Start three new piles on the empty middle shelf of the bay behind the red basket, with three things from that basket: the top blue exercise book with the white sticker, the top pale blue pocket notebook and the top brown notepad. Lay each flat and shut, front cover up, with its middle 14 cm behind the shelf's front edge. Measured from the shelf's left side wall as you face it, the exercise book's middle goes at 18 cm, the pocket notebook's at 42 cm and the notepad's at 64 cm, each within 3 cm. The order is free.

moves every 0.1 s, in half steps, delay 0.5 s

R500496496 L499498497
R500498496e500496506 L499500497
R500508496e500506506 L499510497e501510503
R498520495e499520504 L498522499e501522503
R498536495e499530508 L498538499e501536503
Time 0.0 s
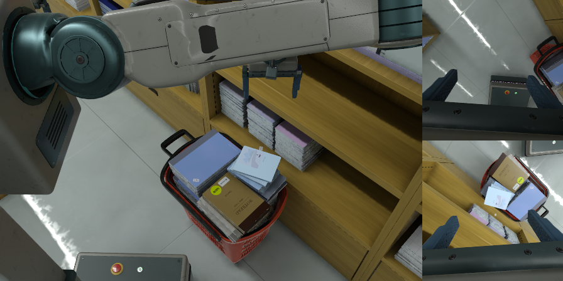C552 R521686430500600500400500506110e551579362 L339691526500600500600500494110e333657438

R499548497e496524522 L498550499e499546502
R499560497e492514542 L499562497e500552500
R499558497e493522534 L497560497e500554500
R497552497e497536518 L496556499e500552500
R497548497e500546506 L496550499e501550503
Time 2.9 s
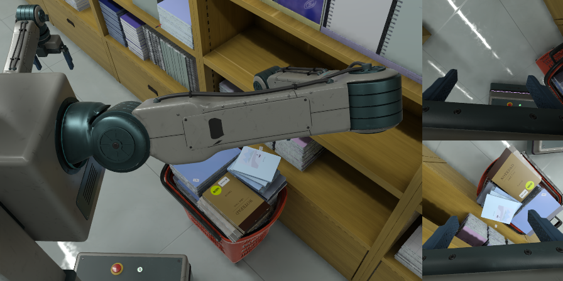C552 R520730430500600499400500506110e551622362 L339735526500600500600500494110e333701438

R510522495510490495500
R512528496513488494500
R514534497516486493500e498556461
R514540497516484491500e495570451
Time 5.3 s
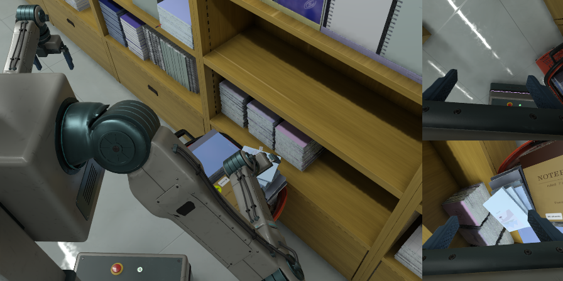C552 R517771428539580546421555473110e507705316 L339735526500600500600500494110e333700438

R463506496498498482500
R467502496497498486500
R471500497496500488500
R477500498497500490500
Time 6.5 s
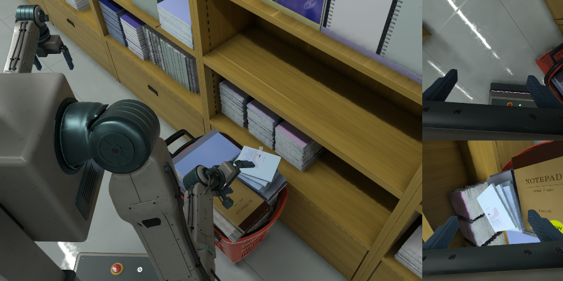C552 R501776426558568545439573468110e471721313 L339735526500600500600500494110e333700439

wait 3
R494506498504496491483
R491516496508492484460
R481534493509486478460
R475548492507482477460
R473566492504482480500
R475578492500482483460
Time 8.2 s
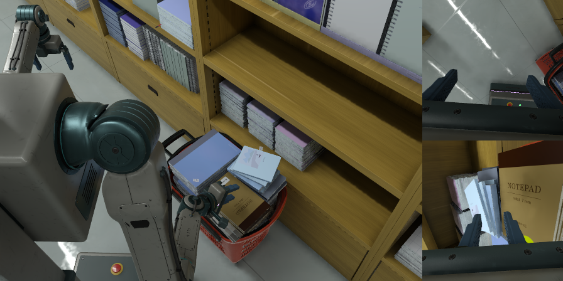C552 R495797424562553558461585463034e456724314 L339735526500600500600500494110e333700439

hold
hold
hold
R498500499
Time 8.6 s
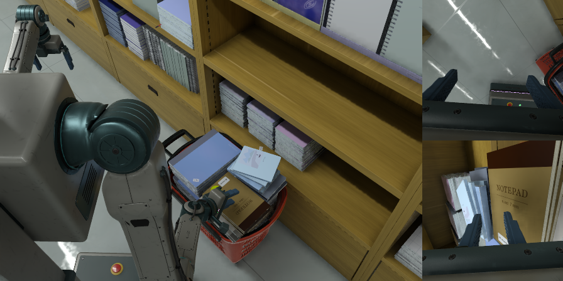C552 R495802424561553559462585463034e456725315 L339735526500600500600500494110e333700439

R497502503
R496506505500502500500
R496508505
R497512503
R498512499
R501512498
R501512498
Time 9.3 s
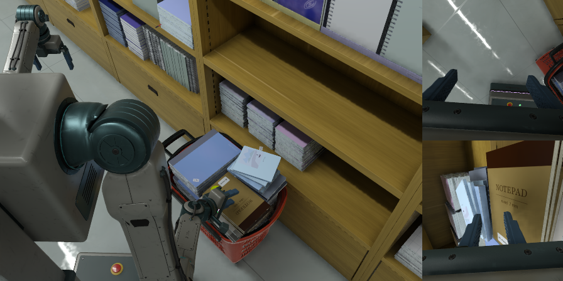C552 R495803425561553558461585463034e456725316 L339735526500600500600500494110e333700439

R500512500
R500512500
R498512499
R501496498
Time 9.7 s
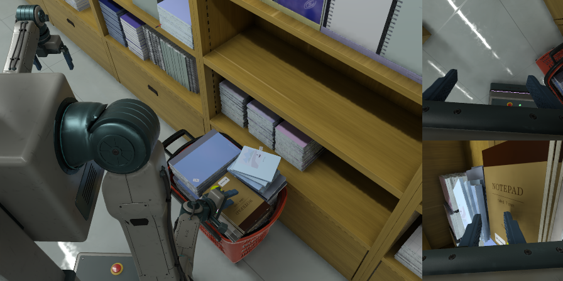C552 R494805425562553558461585463034e455726318 L339735526500600500600500494110e333700439

R501496498
hold
hold
hold
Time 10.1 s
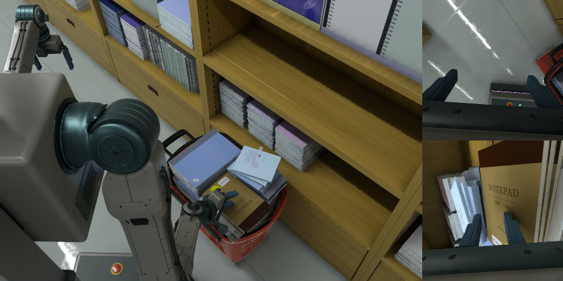C552 R494807425562553558462585464033e455726319 L339735526500600500600500494110e333700439

hold
R494500493
R487500489
R478500479
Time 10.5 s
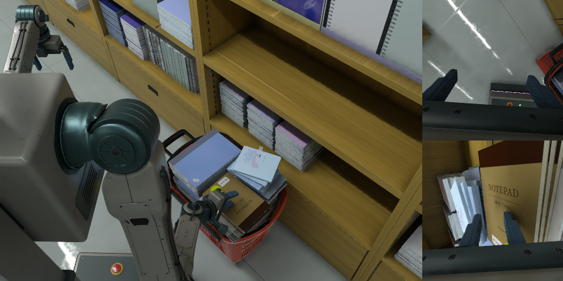C552 R495806425562553558461585464034e455726319 L339735526500600500600500494110e333700439

R470500471
R466500465
R466500465
R474500473
R481500482
R489500489
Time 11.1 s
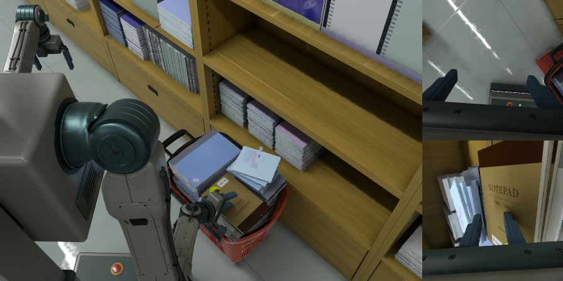C552 R492806423562553558462585464034e452726317 L339735526500600500600500494110e333700439

hold
hold
hold
R486488486504500495500
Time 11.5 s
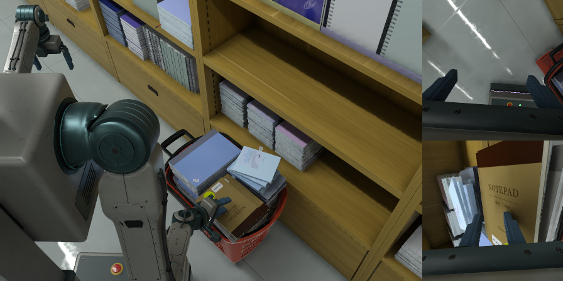C552 R487807418562553558462585464034e448724313 L339735526500600500600500494110e333700439

R472480472510500491500
R452478451514500486500
R443486443515500484500
R444498444516500481500
R455512457519500479500
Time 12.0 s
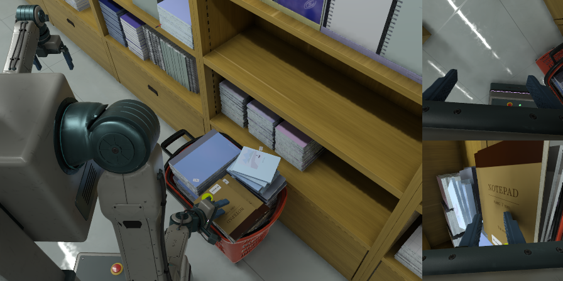C552 R486807418562553558462585464034e447724313 L339735526500600500600500494110e333700439

R472524474521500480500
R485534488521500480500
R493538495518500481500
R498538499515498482500
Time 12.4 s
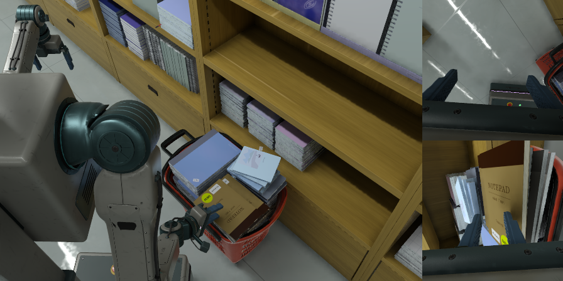C552 R479804410566544562468590470034e438721307 L339735526500600500600500494110e333700439

R511528511514498486500
R525518523513500488500
R535506531510500491500
R535500531507500492486
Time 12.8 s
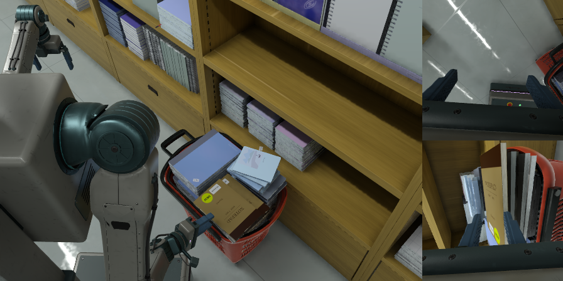C552 R474808405570528566480596481034e436723314 L339735526500600500600500494110e333700439

R524492520508500490500
R511488511511500487500
R502488501
R500492500507500494500
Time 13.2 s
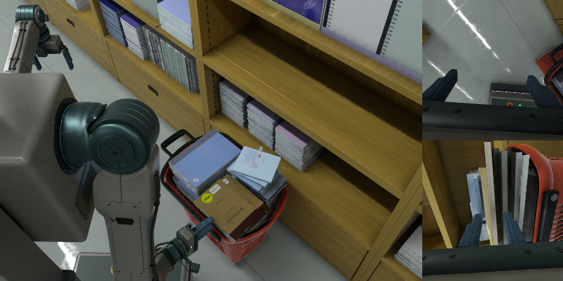C552 R477813408572515568489599490034e439728324 L339735526500600500600500494110e333700439

hold
R500498500501500498479
hold
hold
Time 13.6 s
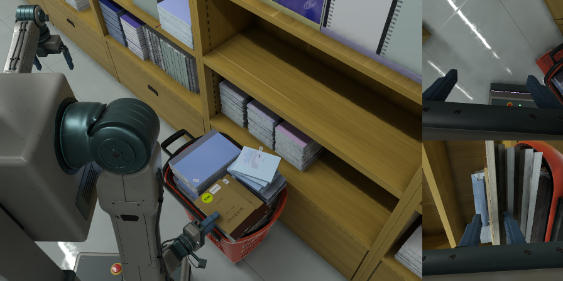C552 R480812411572508569495600495033e441730329 L339735526500600500600500494110e333700439

hold
hold
hold
R501472498
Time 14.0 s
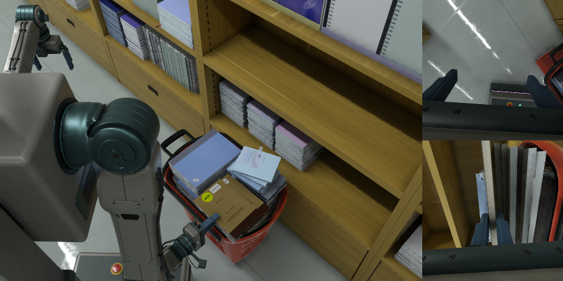C552 R480812411572505569496600497009e441730330 L339735526500600500600500494110e333700438

R503444499500502500500
R514406497503502499500
R527384496506502496500
R550376494
R565378493
R576382491
R580384493
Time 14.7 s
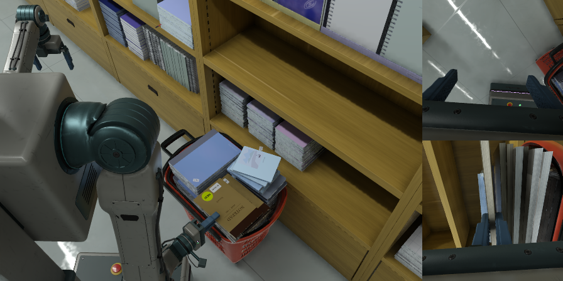C552 R480807411573506569496600496009e440727322 L339735527500600500600500494110e333700439

R581386491503500497500
R583386491
R583388491
R584388494
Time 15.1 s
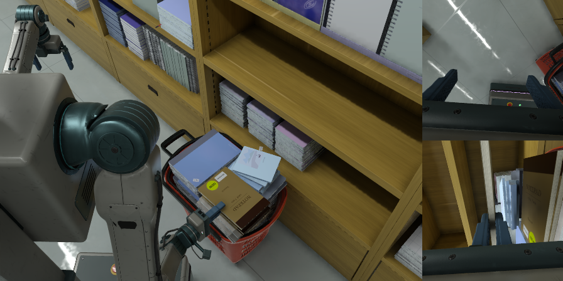C552 R490784410573504568497600497009e446721307 L339735526500600500600500494110e333700439

R587394497503502497500
R594400502
R605414511
R613426518503500497500
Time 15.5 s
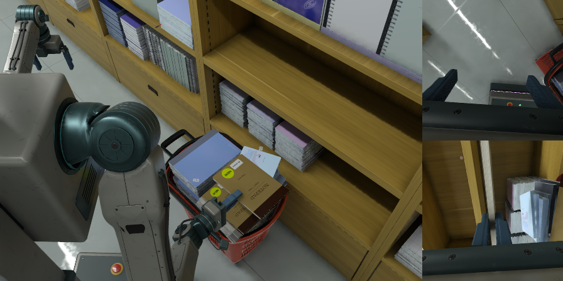C552 R505765409573503568498600498009e461713296 L339735526500600500600500494110e333700439

R622446528
R626462536501502496500
R626478545
R627490549
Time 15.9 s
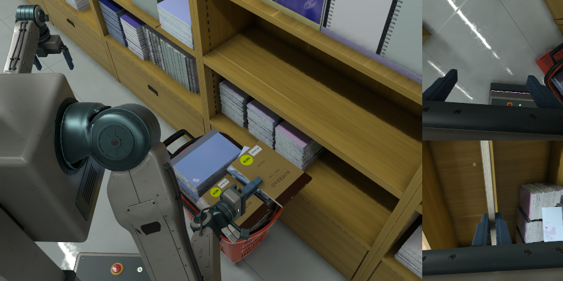C552 R521748409573502568498600499009e485703293 L339735526500600500600500494110e333700439

R626498551
R626502551
R622508550
R611516545
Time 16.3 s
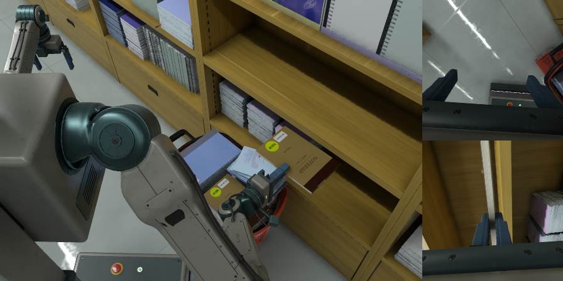C552 R539742414573502568499600499009e510693302 L339735526500600500600500494110e333700439

R580528531
R547534516
R518528503
hold
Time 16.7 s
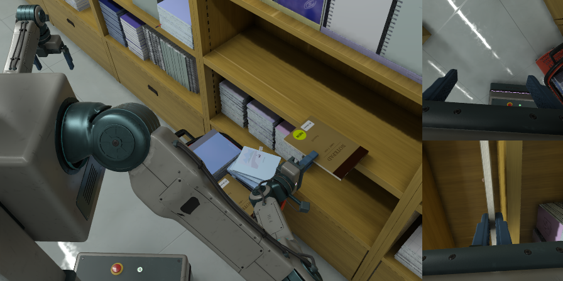C552 R561742424574501568499600499009e522689314 L339735526500600500600500494110e333700439

hold
hold
R500496500
hold
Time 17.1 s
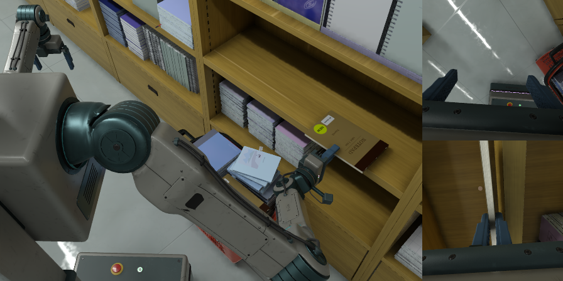C552 R574748429574501568499600499009e521694320 L339735527500600500600500494110e333701438

R498500499503502499500
R498504499
R498508499
R498510499
